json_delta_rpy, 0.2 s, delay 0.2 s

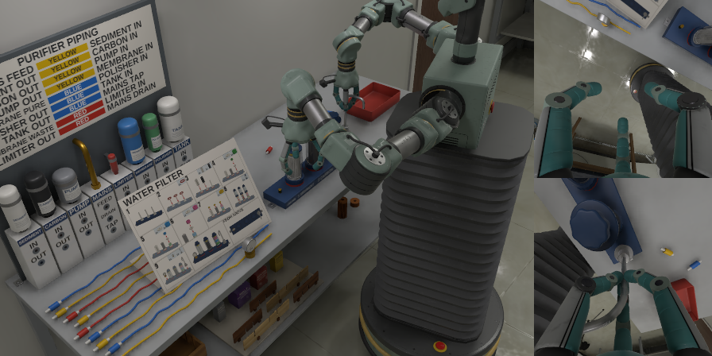R 414 -113 986, -1 -1 -100, 32 -95 0, 2, tips 0 -8 146, 9 5 146, -8 5 146. L 346 434 1121, 1 0 -100, 64 -77 1, 69, tips 0 43 147, 37 -21 147, -37 -21 147. Base. Camera -178 1556 2017, 39 -69 -60, -89 -45 -6

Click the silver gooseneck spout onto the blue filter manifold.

{"right": {"position": {"x": -1.2, "y": -0.2, "z": -12.4}, "grip": 0.16}}
